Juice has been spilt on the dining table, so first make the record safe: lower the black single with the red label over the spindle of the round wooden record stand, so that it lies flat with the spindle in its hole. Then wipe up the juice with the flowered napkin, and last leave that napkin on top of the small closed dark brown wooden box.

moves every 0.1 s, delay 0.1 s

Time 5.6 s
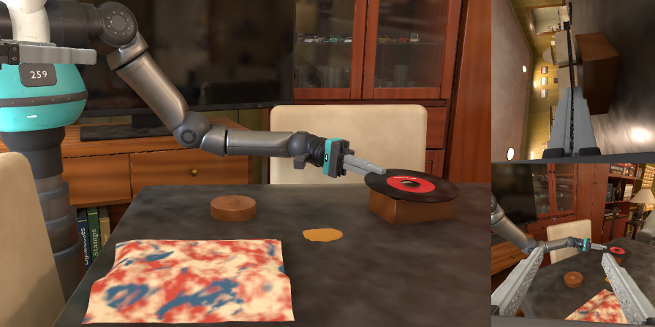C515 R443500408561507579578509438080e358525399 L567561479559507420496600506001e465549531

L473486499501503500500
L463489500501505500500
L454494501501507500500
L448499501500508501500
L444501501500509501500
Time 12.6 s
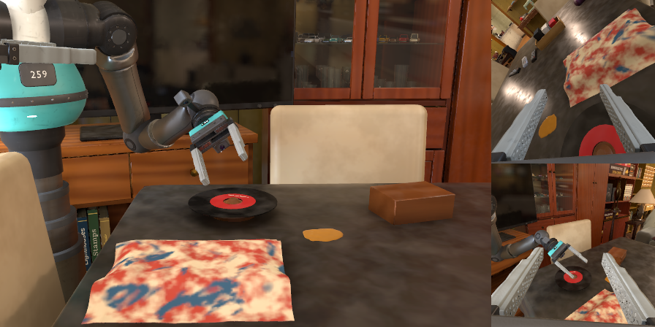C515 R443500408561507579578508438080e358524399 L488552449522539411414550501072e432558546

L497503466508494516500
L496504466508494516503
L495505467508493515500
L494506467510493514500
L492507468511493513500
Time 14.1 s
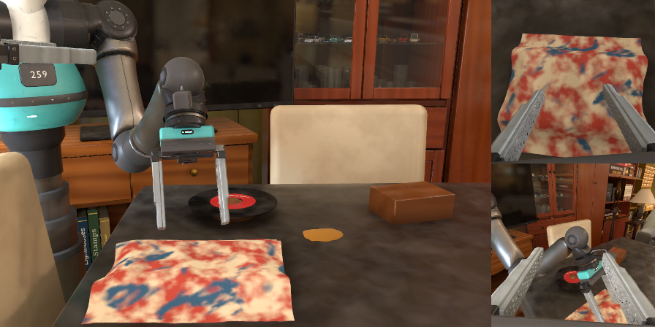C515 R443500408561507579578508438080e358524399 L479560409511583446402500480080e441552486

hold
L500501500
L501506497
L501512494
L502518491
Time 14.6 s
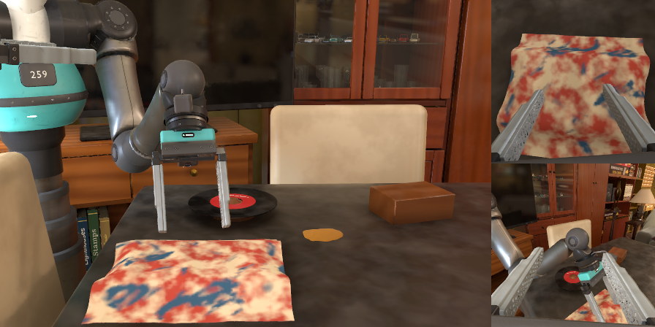C515 R443500408561507579578509438080e358524399 L479563408511583446402500480080e441552486

L502521490
L502520492
L501517495
L500513498
L500508499
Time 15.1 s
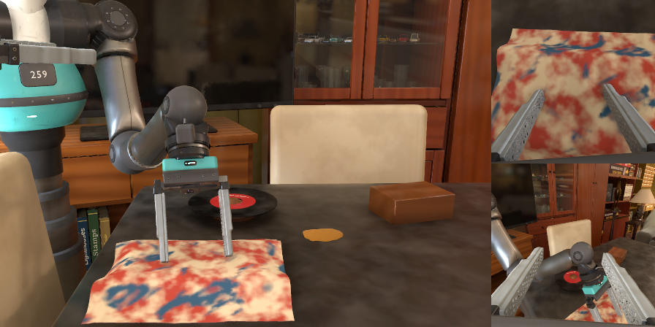C515 R443500408561507579578508438080e358524399 L480571404511583445402500480080e440552486

hold
L500508501502500500460
L500508501502500499490
L500508501502500499490
L500508501502500500490
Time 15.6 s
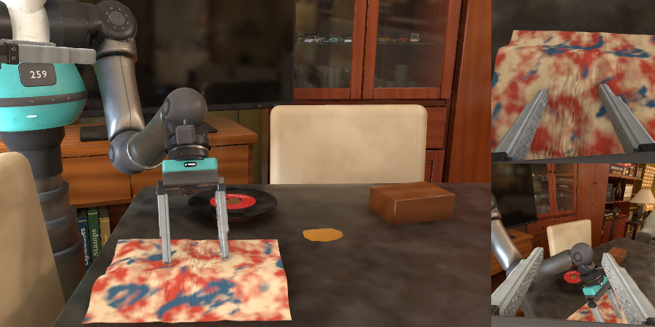C515 R443500408561507579578508438080e358524399 L480571404511582444402500481069e439553487

L501508502502500500490
L501508502502500499490
L500508502502500499490
L501508502502499500490
L502508502502499500490
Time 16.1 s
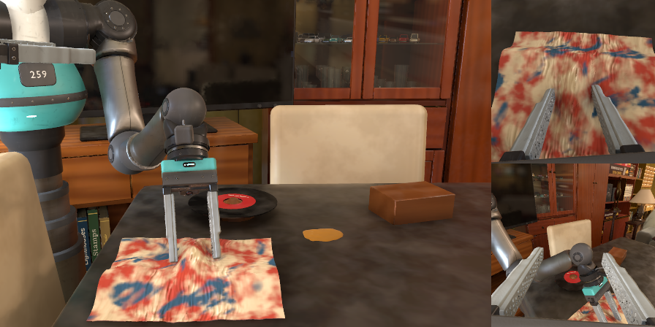C515 R443500408561507579578508438080e358524399 L480571404510582444402499481045e439553487

L502508502502500500490
L501508502503500500490
L501508502503500500490
L500508502502500500490
L500508502502500500490
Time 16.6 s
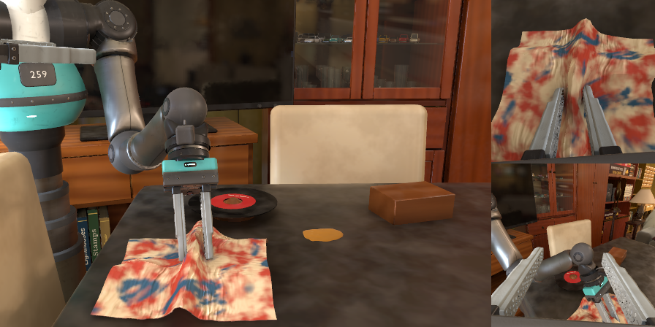C515 R443500408561507579578508438080e358524399 L480571404510582444402499481021e439553486

L501508502502500500490
L501508502502500500492
L501508502502499500494
hold
L501508502502500500500
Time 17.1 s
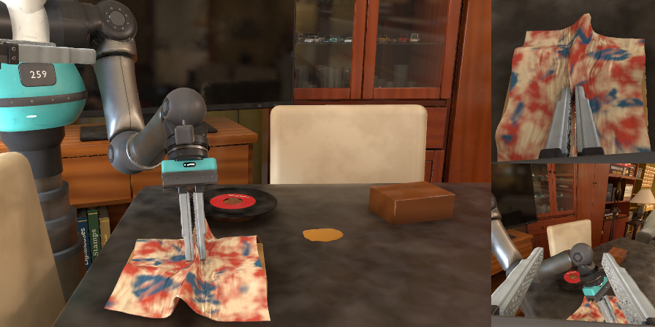C515 R443500408561507579578508438080e358524399 L480571404511582444402500480005e439553486

hold
hold
hold
hold
hold
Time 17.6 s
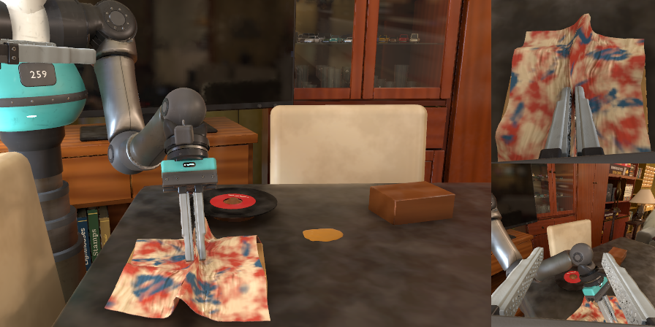C515 R443500408561507579578508438080e358524399 L480571404511582444402500481004e439553486

hold
hold
hold
hold
hold
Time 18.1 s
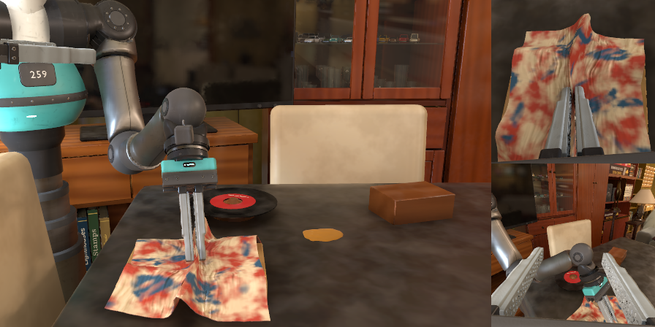C515 R443500408561507579578508438080e358524399 L480571404511582444402500481004e439553486

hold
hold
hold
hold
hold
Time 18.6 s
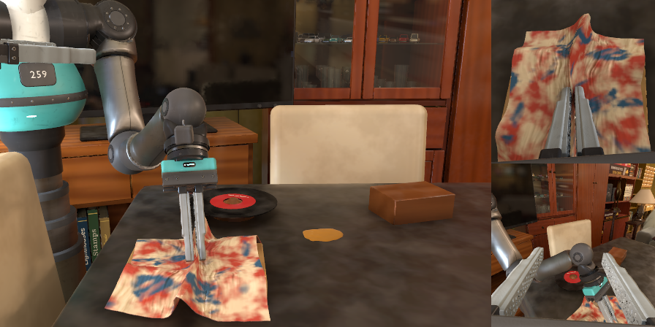C515 R443500408561507579578508438080e358524399 L480571404511582444402500481004e439553486

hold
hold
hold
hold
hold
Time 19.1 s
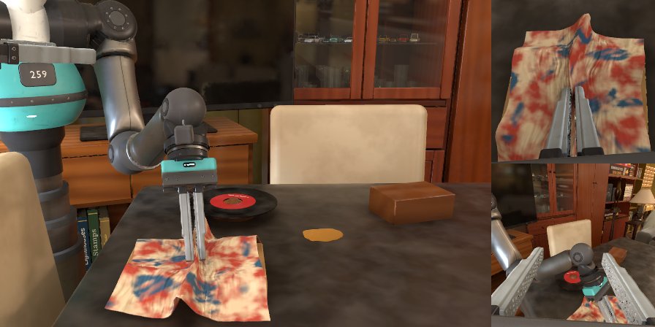C515 R443500408561507579578508438080e358524399 L480571404511582444402500481004e439553486

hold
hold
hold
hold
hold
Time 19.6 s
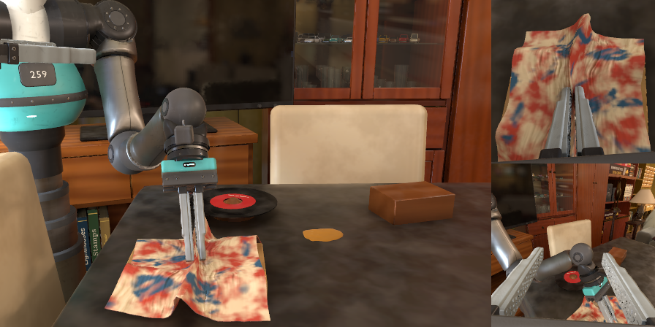C515 R443500408561507579578508438080e358524399 L480571404511582444402500481004e439553486

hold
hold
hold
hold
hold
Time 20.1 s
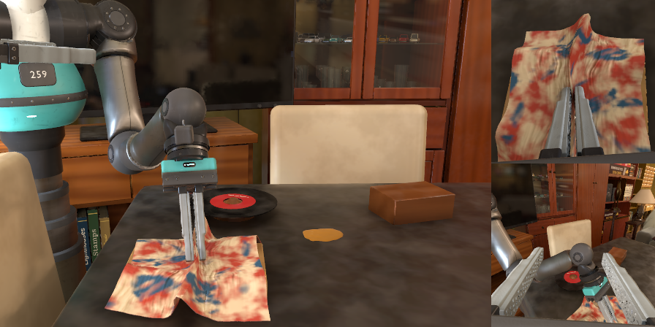C515 R443500408561507579578508438080e358524399 L480571404511582444402500481004e439553486

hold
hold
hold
L503500503502498500500
L504490504502497500500
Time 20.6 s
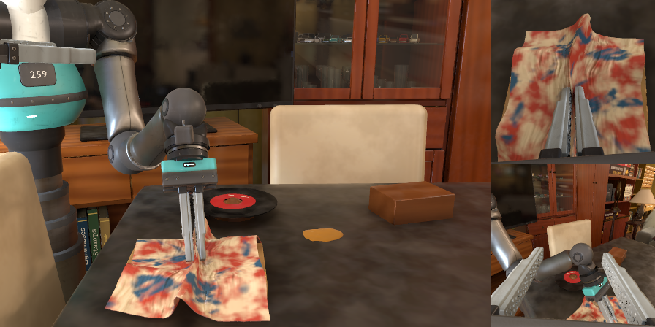C515 R443500408561507579578508438080e358525399 L480571404511583445402500480003e439553486

L506476503501497500495e509494493
L507464503500496500500e512490489
L512460505500494500500e512488487
L516461507500492500500
L523470510500491500500e507487486
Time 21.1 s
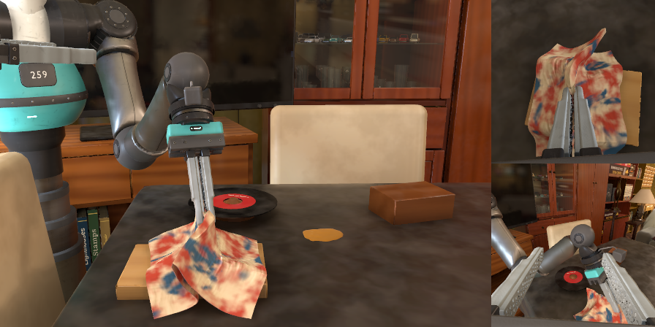C515 R443500408561507579578509438080e358525399 L485556406516583447404500472002e443549482

L532481514499489500500e506490490
L541492518499487500500e505493494
L548501521500485499500e507495497
L550505522500485499500e507495498
L549509523500485499500e507496499
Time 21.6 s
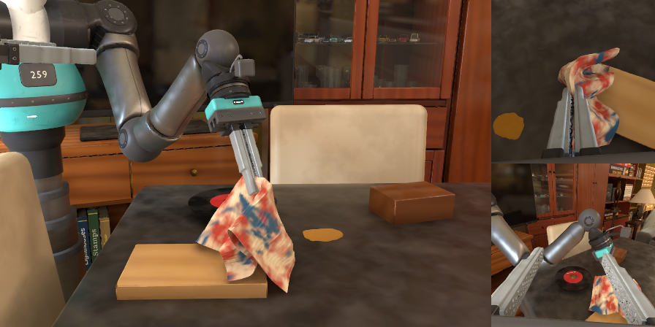C515 R443500408561507579578509438080e358525399 L505550415527583451413500451002e447544477

L544515522499486499500e506499503
L536522520500488499500e501502502
L527530518500491499500e497505505
L519536515500494499500
L514537513500496499500
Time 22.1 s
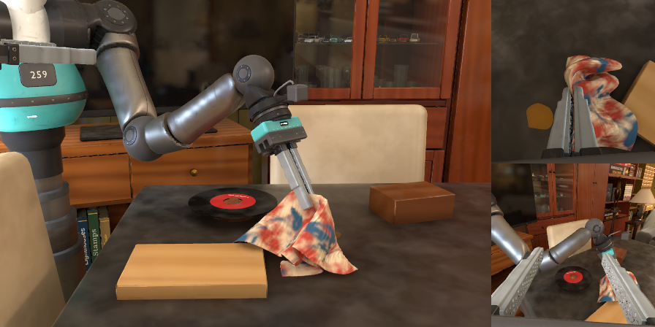C515 R443500408561507579578508438080e358525399 L524562426537582457425500434002e449543478

L509534510500497500500
L506527507
L504521505
L502514504
L501508502
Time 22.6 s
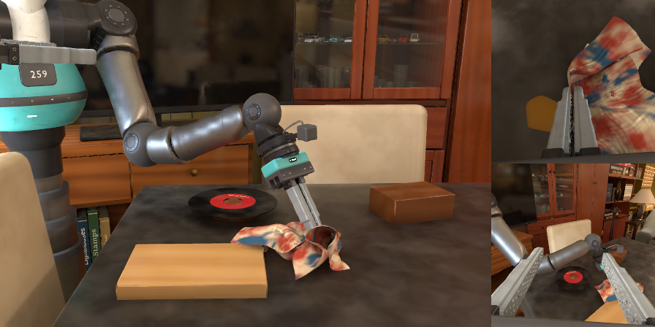C515 R443500408561507579578509438080e358524399 L529576430539582459427500431002e448548483

hold
L500503501
hold
hold
hold
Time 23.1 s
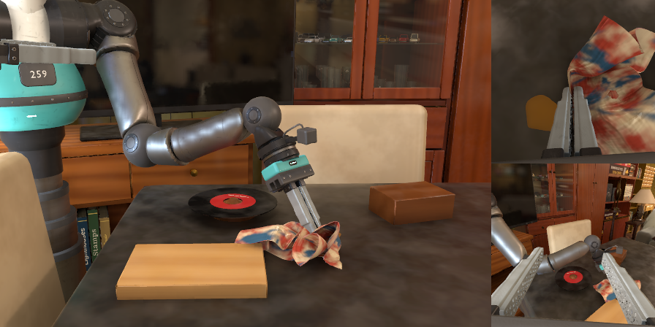C515 R443500408561507579578508438080e358524399 L529577430539582458427500431002e447548484

hold
hold
hold
L502503503
L505503506
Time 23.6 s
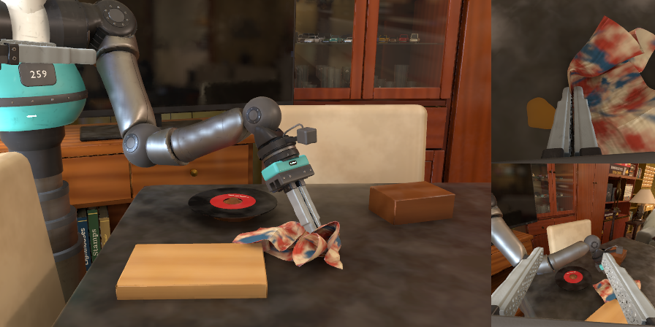C515 R443500408561507579578508438080e358524399 L529577431539582458427500431002e448548484

L508503510
L510503513
L513503516
L514503518
L515503519
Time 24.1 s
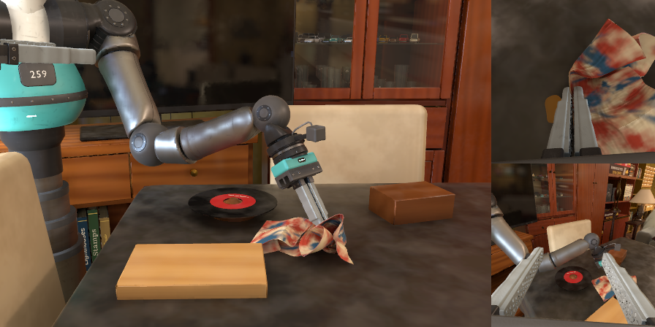C515 R443500408561506579578508438080e358524399 L534577436539582458427500431002e450548486

L515503518500499500500
L514502518e511501510
L514499517e512500510
L512493515
L511485512
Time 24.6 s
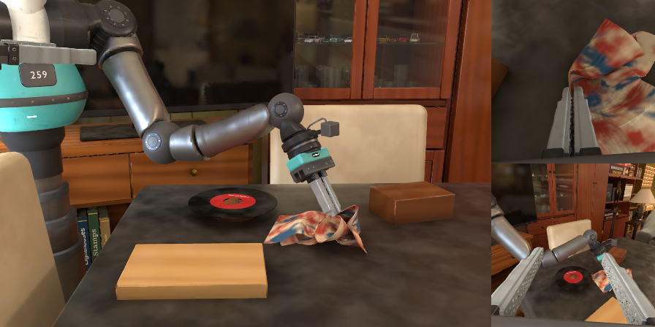C515 R443500408561507579578509438080e358525399 L541577445540582458428500431002e456548490

L509474509
L509465507
L509458505
L510453505
L511451505
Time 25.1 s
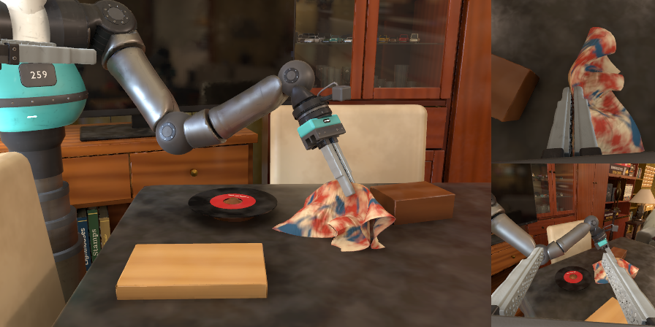C515 R443500408561507579578508438080e358525399 L546560449540582458428500431002e463543490

L511451505e525474497
L510455504
L508462503
L506471502
L504481502
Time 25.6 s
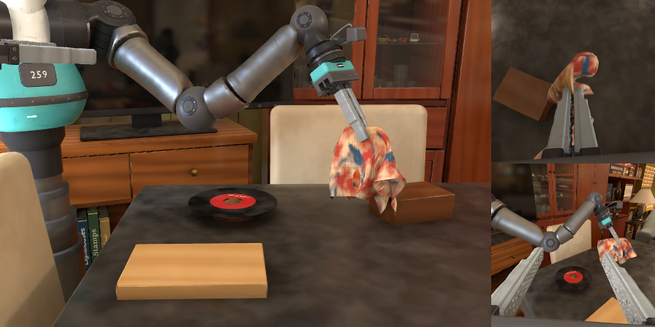C515 R443500408561507579578508438080e358525399 L551535452540582458428500431002e476528487

L502490501
hold
hold
hold
hold
